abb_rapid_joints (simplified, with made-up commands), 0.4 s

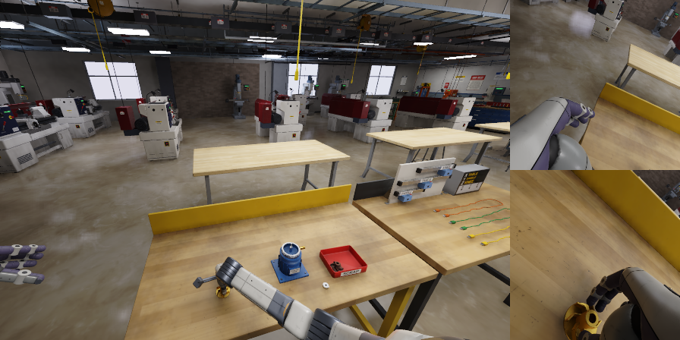R joints 27 20 -28 70 6 -57 40, 643 -257 892, 0 0 -100, 97 -26 0, 32, tips 15 23 124, 24 70 125, 6 69 125, -10 41 60, -21 39 55. L joints 43 18 -3 107 48 -92 60, 612 143 1314, 9 -81 -59, -97 -20 14, 96, tips 15 12 123, 21 -106 124, 4 -106 125, -13 -107 122, -28 -104 102. Torso joints 898. Base. Camera 126 -54 1644, 75 -53 -40, -57 -82 0
T_ROB_R: MoveAbsJ [27.0,20.0,-28.4,70.2,6.2,-57.3,40.1], v10, fine, tool0;
T_ROB_R: g_MoveTo 31.8;
T_ROB_R: Set_thumb [14.9,22.7,124.4];
T_ROB_R: Set_index [23.7,69.7,125.3];
T_ROB_R: Set_middle [6.1,69.3,125.0];
T_ROB_R: Set_ring [-9.9,41.1,59.9];
T_ROB_R: Set_little [-21.4,38.9,54.6];
T_ROB_L: MoveAbsJ [42.5,17.5,-3.2,106.7,48.3,-92.4,60.2], v10, fine, tool0;
T_ROB_L: g_MoveTo 96.0;
T_ROB_L: Set_thumb [15.0,12.0,123.1];
T_ROB_L: Set_index [21.1,-105.6,124.2];
T_ROB_L: Set_middle [4.0,-106.2,125.3];
T_ROB_L: Set_ring [-12.6,-106.9,121.5];
T_ROB_L: Set_little [-28.1,-104.4,102.2];
Set_torso [897.7];
Set_base [0.0,0.0,0.0];

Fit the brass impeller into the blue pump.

T_ROB_R: MoveAbsJ [31.2,7.9,-23.2,61.0,-17.3,-76.1,74.2], v150, fine, tool0;
T_ROB_R: g_MoveTo 29.8;
T_ROB_R: Set_thumb [14.9,24.6,124.4];
T_ROB_R: Set_index [23.8,69.6,124.9];
T_ROB_R: Set_ring [-9.9,41.6,64.5];
T_ROB_R: Set_little [-21.1,39.5,59.1];
T_ROB_L: MoveAbsJ [42.6,17.5,-3.3,106.8,48.2,-92.5,60.3], v10, fine, tool0;
